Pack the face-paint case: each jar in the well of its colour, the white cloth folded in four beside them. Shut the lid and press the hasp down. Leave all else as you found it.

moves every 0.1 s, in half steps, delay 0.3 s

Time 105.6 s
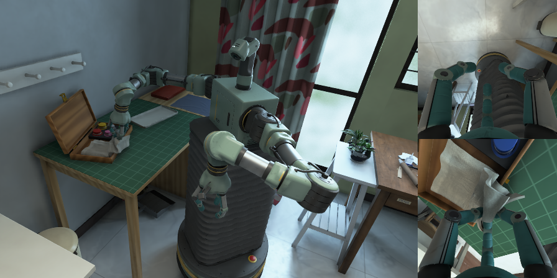C531 R408681544482598501598518497006t500488644i507507643m490506644e439623611 L522661412500600500400500494048t500532646i528484647m472484647e587617390

Rt500509496
hold
hold
hold
hold
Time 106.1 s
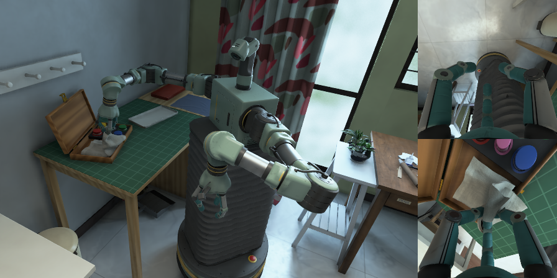C531 R396675545482598501598518497006t500488644i507507644m490506644e438620608 L522661412500600500400500494048t500532646i528484647m472484647e587617390

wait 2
R484510499
R466524499
R450542498
R446556499
R452566499
R459568500
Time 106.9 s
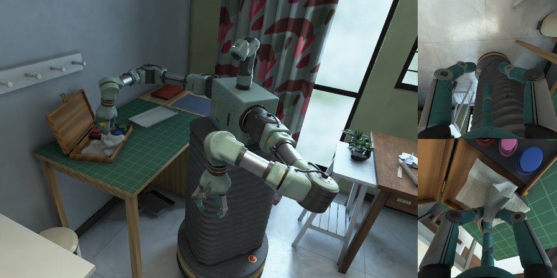C531 R393677544482598501598518497006t500488644i507507644m490506644e437620606 L522661412500600500400500494048t500532646i528484647m472484647e587617390

R468564503
R475554504
R483536504
hold
hold
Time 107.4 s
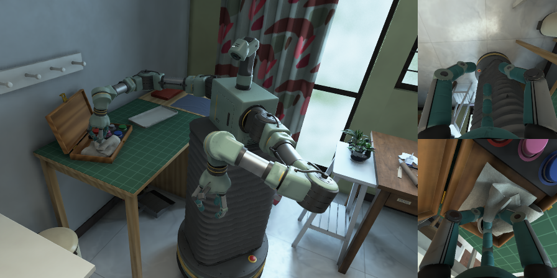C531 R384690544482598501598518497006t500488644i507507644m490506644e436627601 L522661412500600500400500494048t500532646i528484647m472484647e587617390

hold
hold
R485486502500500503500
R469476504500500506500
R451472503500500508500
R448482504502500510500
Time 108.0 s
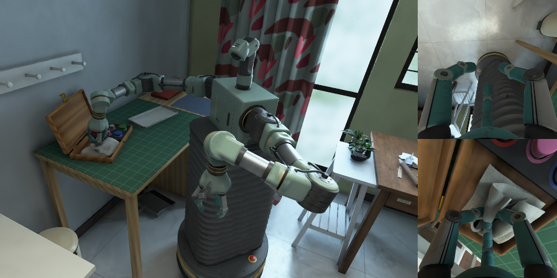C531 R382694544482598501598518497006t500488644i507507644m490506644e436630600 L522661412500600500400500494048t500532646i528484647m472484647e587617390

R459500503
R478516504
R492520503
hold
R501504501
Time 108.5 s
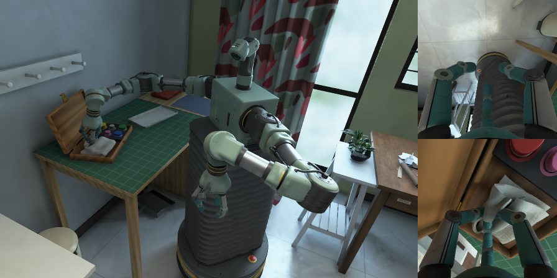C531 R374691545478598501597522497006t500488644i507507644m490506644e435628596 L522661412500600500400500494048t500532646i528484647m472484647e587617390

hold
hold
R516480501499500499500
R528460502
R544444500498500496500
R555442499500500494500
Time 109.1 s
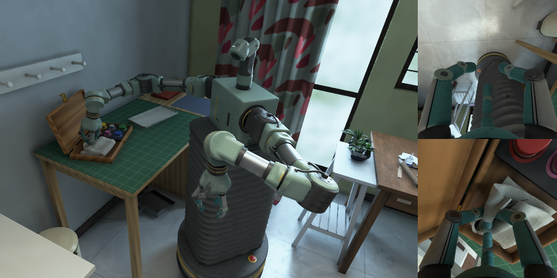C531 R373693545477597502597523497006t500488644i507507644m490506644e435630595 L522661412500600500400500494048t500532646i528484647m472484647e587617390

R564458499500500492500
R562482500500500492500
R540512501
R511536502
R487548502
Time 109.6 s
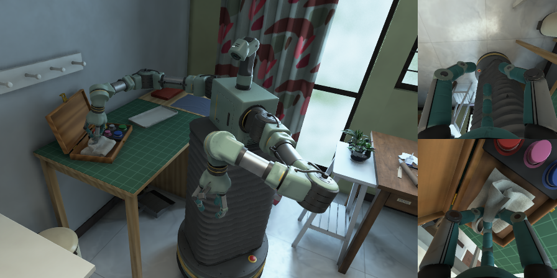C531 R381685544480598501598520497006t500488644i507507644m490506644e436625600 L522661412500600500400500494048t500532646i528484647m472484647e587617390

R477546501
R482532502
hold
hold
hold
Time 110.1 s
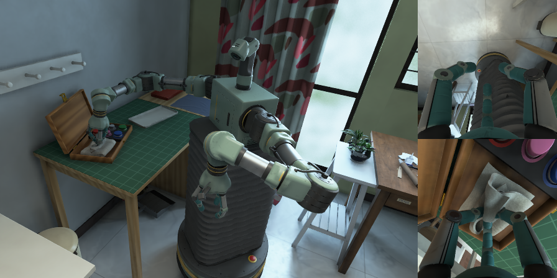C531 R383692544482598501598518497006t500488644i507507644m490506645e436628600 L522661412500600500400500494048t500532646i528484647m472484647e587617390

hold
R513478501
R524456500
R538436500
R550426499
R562430500
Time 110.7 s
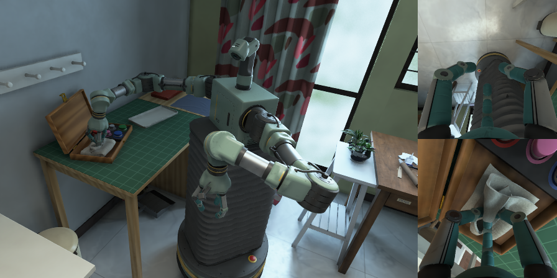C531 R382693544482598501598518497006t500488644i507507644m490506645e436629600 L522661412500600500400500494048t500532646i528484647m472484647e587617390

R572438498
R579454500
R582472499
R575492498
R564510499
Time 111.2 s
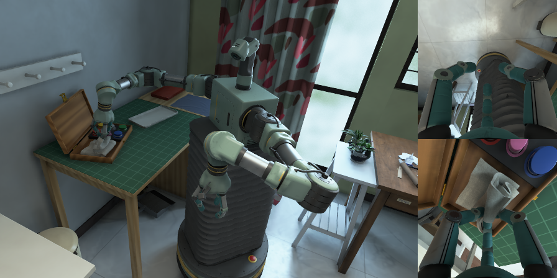C531 R390682544482598501598518497006t500488644i507507644m490506645e437623605 L522661412500600500400500494048t500532646i528484647m472484647e587617390

R544514500
hold
hold
hold
hold
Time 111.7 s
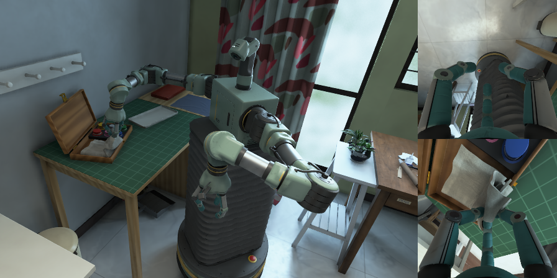C531 R405679543482598501598518497006t500488644i507507644m490506645e438622609 L522661412500600500400500494048t500532646i528484647m472484647e587617390

R479494502
R453492503
R428494504
R417500505
R418518506
R424536506500500500500
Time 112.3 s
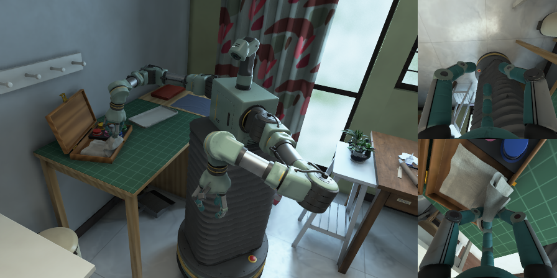C531 R403679543482598501598518497006t500488644i507507644m490506645e438622609 L522661412500600500400500494048t500532646i528484647m472484647e587617390

R438552505
R452560505
R463562504
R473556503
R482538502
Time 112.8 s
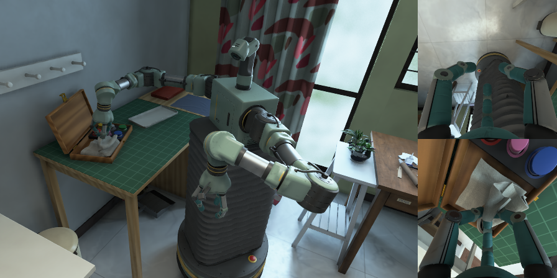C531 R388683544483599501598517497006t500488644i507507644m490506645e436624603 L522661412500600500400500494048t500532646i528484647m472484647e587617390

hold
R499506501
hold
hold
hold
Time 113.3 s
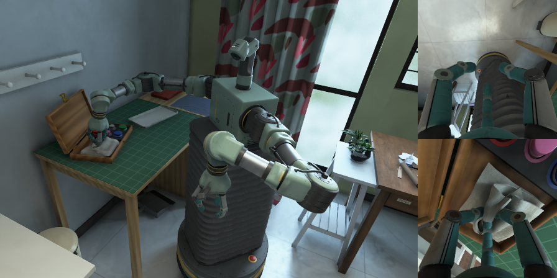C531 R382693544483598501598517497006t500488644i507507644m490506645e436629600 L522661412500600500400500494048t500532646i528484647m472484647e587617390

Rt500508496
Rt500501498i498496497m505497496
Rt500488502i512504502m491505501
Rt500479502i522510503m481510502
Rt500479502i523511503m479511503
Rt500487501i515508502m482510502
Rm487507500
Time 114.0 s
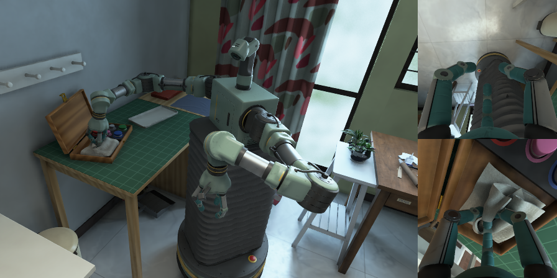C531 R382694544482598501598518497010t500485645i508507643m490507644e436630600 L522661412500600500400500494048t500532646i528484647m472484647e587617390

hold
Rt500501500
hold
R499496501t500504499i495497499m502498500
R487490502t500508498i490494497m510494499
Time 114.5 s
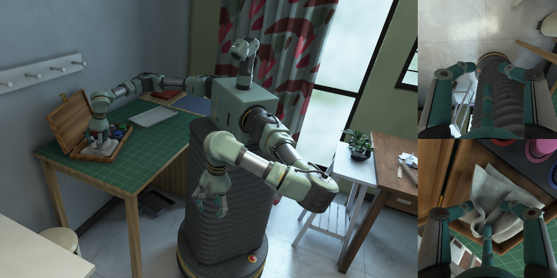C531 R382694544482598501598518497056t500465647i530517647m467520646e436630600 L522661412500600500400500494048t500532646i528484647m472484647e587617390

R473482503t500512496i485491494m516491496
R463466504t500509497i489494496m512493497
R463450504t500504499i495497499m506497499
R473434503t500500501i501501502m499500501
R487424502t500499502i503502503m497502502
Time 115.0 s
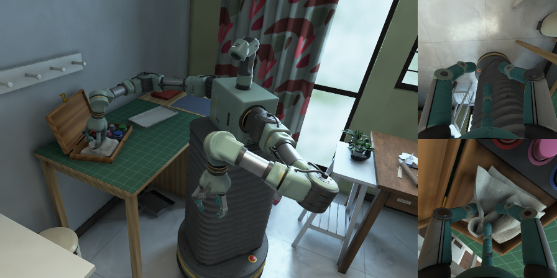C531 R380692544483598501598517497034t500475644i519511643m476514644e436629599 L522661412500600500400500494048t500532646i528484647m472484647e587617390

R501420501t500489503i513508504m492505503
R511424502
R514444502
hold
Ri502501500m499500500
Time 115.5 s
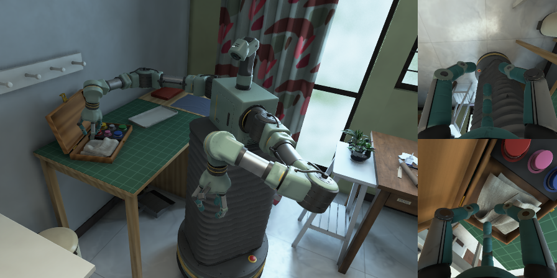C531 R376680545482598501598518497041t500471646i523513646m474515646e435623596 L522661412500600500400500494048t500532646i528484647m472484647e587617390

hold
hold
R508502500496508499500t500498500i502501500m498501500
R517506499491518495500
R527510500487530491500
R534514501484538488500
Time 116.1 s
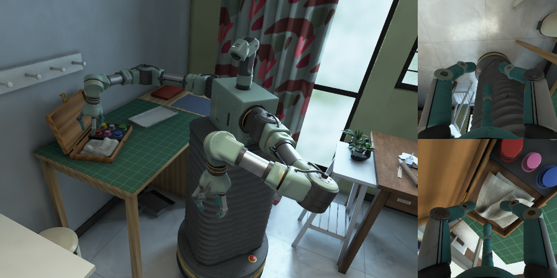C531 R377675545482598501598518497053t500466647i530518647m470517647e435619597 L522661412500600500400500494048t500532646i528484647m472484647e587617390

R537516501482542487500
R540518501482544487500
R540518501482544487500
R540518501484546485500
R538524500484546482500
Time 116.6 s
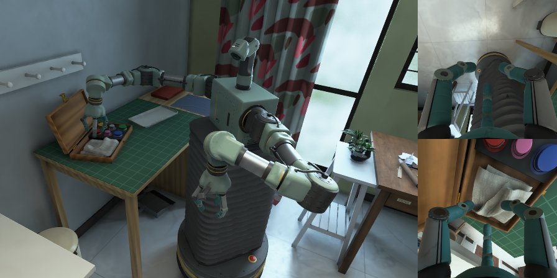C531 R382677544487599496597511478057t500464647i531518647m469518647e436622600 L522661412500600500400500494048t500532646i528484647m472484647e587617390

R538532500485544484500
R531542502488536486500
R524548500493524490500
R513552501495514493500
R507552501
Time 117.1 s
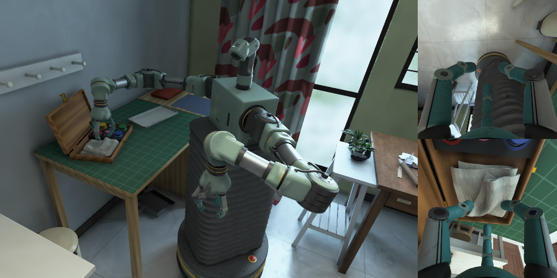C531 R389682544495599488586498449057t500464647i531518647m469518647e437627605 L522661412500600500400500494048t500532646i528484647m472484647e587617390

R503550500
R501546501
R501532501
hold
hold
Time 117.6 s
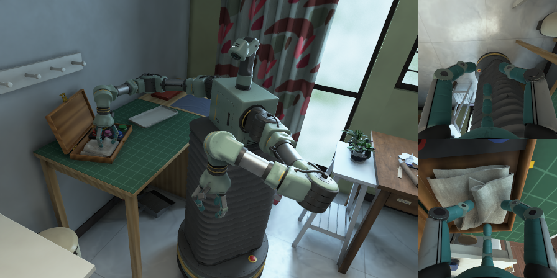C531 R392692543498599485580492440057t500464647i531518647m469518647e438634607 L522661412500600500400500494048t500532646i528484647m472484647e587617390

Ri501500500
Rt500499500
hold
Rt500496500i505502500m497502500
R500502500t500486500i513507500m490506500
R497500500t500474499i523513499m483510500
R496500499t500464497i532518497m478513500
R493498499t500466495m482511499
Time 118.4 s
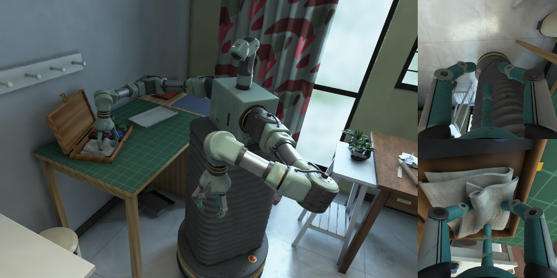C531 R392696543498599485580492440057t500463647i531518646m468518647e439636607 L522661412500600500400500494048t500532646i528484647m472484647e587617390

R496498499t500475495i515509498m488507499
R499500499i511508498
R499498499t500496499i509507499m498501500
R497496497t500511504i507507499
R496496499t500515505
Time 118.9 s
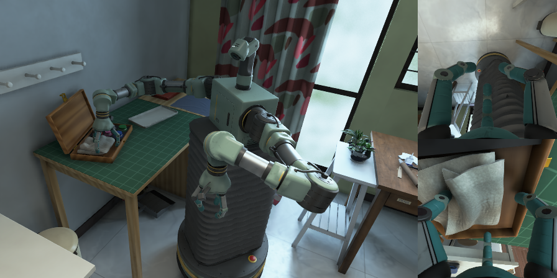C531 R390696543498599485580493440121t500422643i556531646m445532647e438636605 L522661412500600500400500494048t500532646i528484647m472484647e587617390

R494496497t500514504i503505499
R494496497t500509502i501503499
R494496497t500506501i499501500
R494496497i496497501
R494498497i495496501
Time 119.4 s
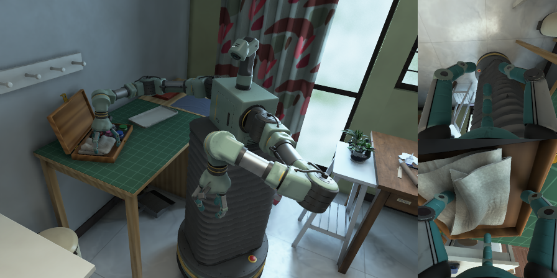C531 R389696542498599485580492440123t500430646i563537646m443533647e438636604 L522661413500600500400500494048t500532646i528484647m472484647e587617390

R494498497i495496501
R494498497
R494496497
R493496499t500499500
R493496499
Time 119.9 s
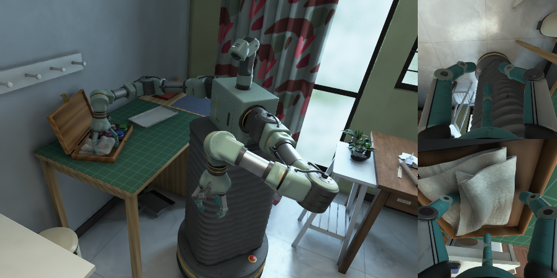C531 R388696542498599485580492440117t500436647i559535646m443533647e437636602 L522661412500600500400500494048t500532646i528484647m472484647e587617390

R493496499t500498500
R494498497
R494498497
R496498499t500498499
hold
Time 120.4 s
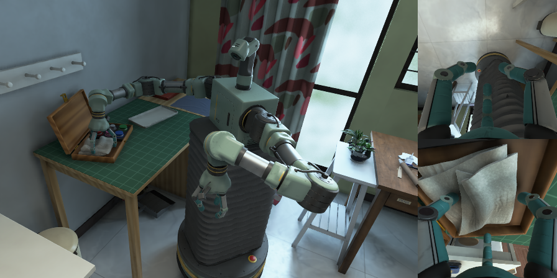C531 R386696541498599485580492440116t500435647i558534647m443533647e437636601 L522661412500600500400500494048t500532646i528484647m472484647e587617390

hold
hold
R497494503499498486500
R496490504497498473500
R500486503499498466500
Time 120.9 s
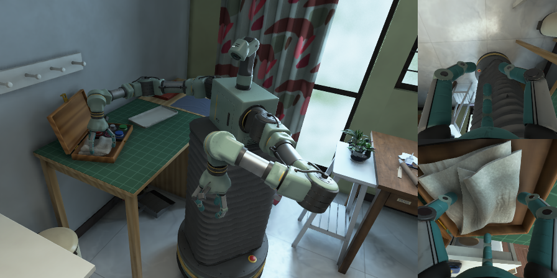C531 R385696540498599485580492440117t500433646i558534647m443533647e437636600 L522661412500600500400500494048t500532646i528484647m472484647e587617390

R507486501497498470500t500500501
R518490501498498479500
R528494502
R534496501
R534498501t500502500
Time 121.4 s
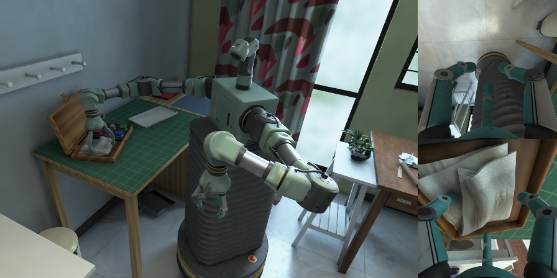C531 R386694541514598484578479441118t500432646i558534647m443533647e435633593 L522661412500600500400500494048t500532646i528484647m472484647e587617390

R526498502
Rt500502500
Rt500502500
R504498501
hold
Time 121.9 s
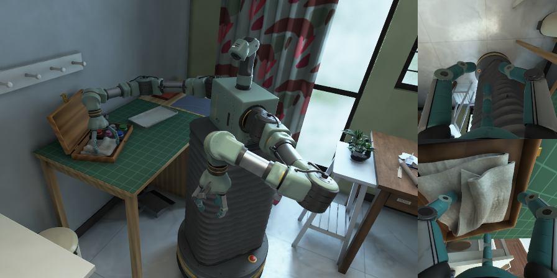C531 R391694541517597483578476442117t500433647i558534647m443533647e435633595 L522661413500600500400500494048t500532646i528484647m472484647e587617390

hold
R503476508500500497500
R503454514500500494500
R512434519500500494500
R526428522498500493500
R556444516t500499500
R580464511
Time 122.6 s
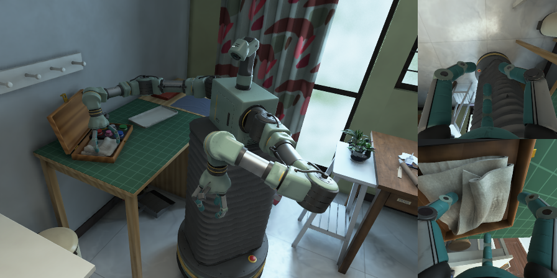C531 R391692541518597484578475442117t500434647i558534647m443533647e435632596 L522661412500600500400500494048t500532646i528484647m472484647e587617390

R595490506
R595510503
R574530503
R545544501
R516548501
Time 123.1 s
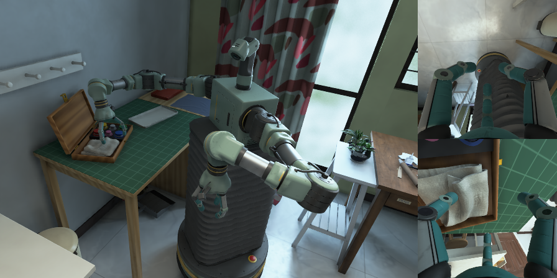C531 R401682544521596483577473442117t500434647i558534647m443533647e437628605 L522661412500600500400500494048t500532646i528484647m472484647e587617390

R496542502
R483526504
R478514504
R472504504
R469500504
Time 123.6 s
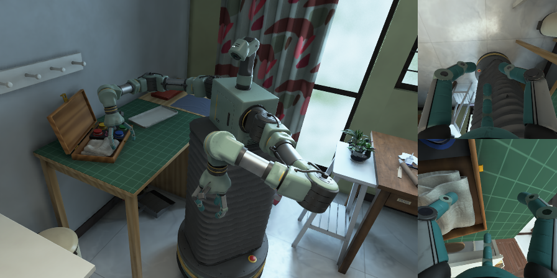C531 R410690544521596483577473442117t500434647i558534647m443533647e440634610 L522661412500600500400500494048t500532646i528484647m472484647e587617390

R469498504
R470498503
R472498504
R472498504
R480496504
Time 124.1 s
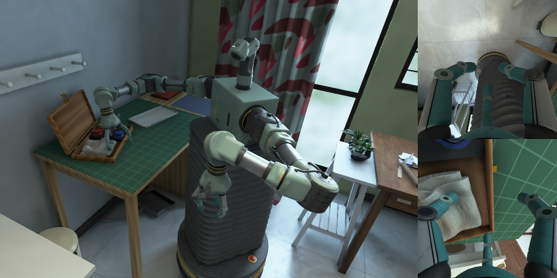C531 R405692544521596483577473442117t500434647i558534647m443533647e439634607 L522661412500600500400500494048t500532646i528484647m472484647e587617390

hold
hold
R500498503t500499500
hold
hold
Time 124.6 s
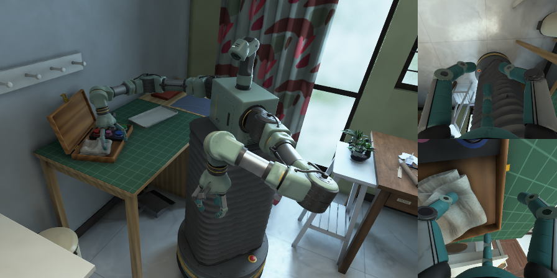C531 R400691544521596483577473442117t500434647i558534647m443533647e437633604 L522661412500600500400500494048t500532646i528484647m472484647e587617390

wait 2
R511498500
R521498501
R531498499
R535498500
R537498498
R537498498
R535500497
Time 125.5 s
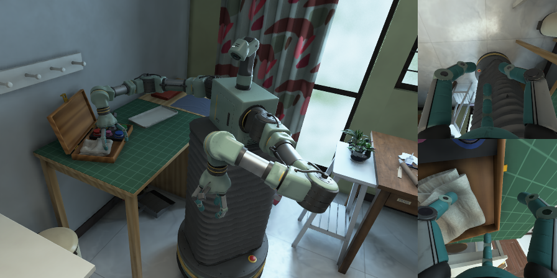C531 R401691544521596483577473442117t500433647i558534647m443533647e438633606 L522661412500600500400500494048t500532646i528484647m472484647e587617390

R534496499t500501500
R527482500
R518466501
R510450501
R506446500
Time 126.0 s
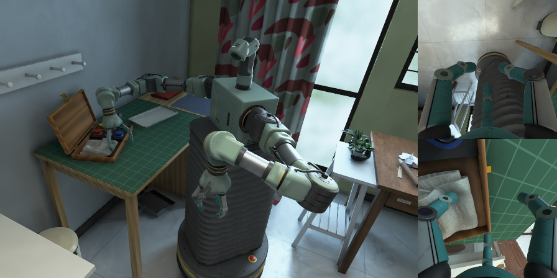C531 R408692544521596483577473442118t500433647i558534647m443533647e439635609 L522661412500600500400500494048t500532646i528484647m472484647e587617390

R504458501
hold
hold
hold
hold
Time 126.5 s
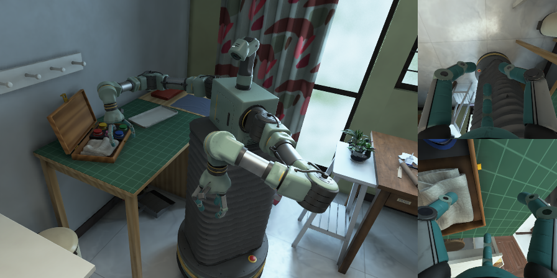C531 R410684544521596483577473442117t500434647i558534647m443533647e439631611 L522661412500600500400500494048t500532646i528484647m472484647e587617390

R480496506497500500500t500504500i496497500m504498500
R459496512492500500500t500512500i490494500m510494500
R440494515487500499500i490494500m510494500
R429494518484498499500t500509500i490494500m510494500
R424494520484498499500t500504500i490494500m510494500
